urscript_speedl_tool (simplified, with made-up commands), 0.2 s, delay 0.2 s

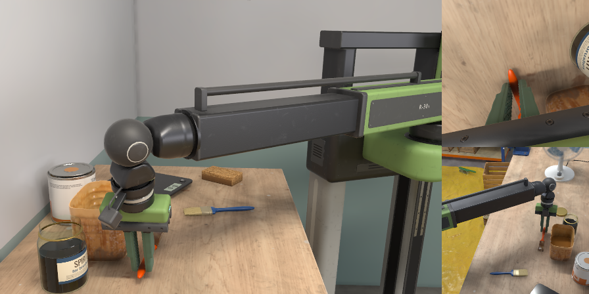R -136 419 711, 1 96 27, -100 -1 5, 14. Camera 1329, 0 27 96, 100 -2 0

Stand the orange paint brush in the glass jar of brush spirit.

speedl(in_tool([-0.005, 0.000, -0.020, 0.00, 0.00, 0.00]), a=5)
rq_move(254)
